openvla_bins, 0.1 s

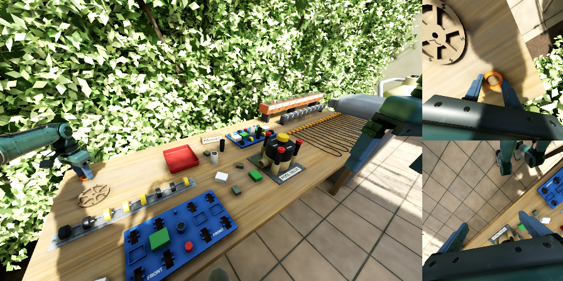R 326 45 261, 0 85 53, -100 -3 4, 110. L -537 147 602, 0 85 52, -97 -13 22, 41. Base. Camera 463, 0 -85 -53

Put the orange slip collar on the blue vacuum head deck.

128 128 128 128 128 128 255 132 119 121 128 128 128 71 128 128 128
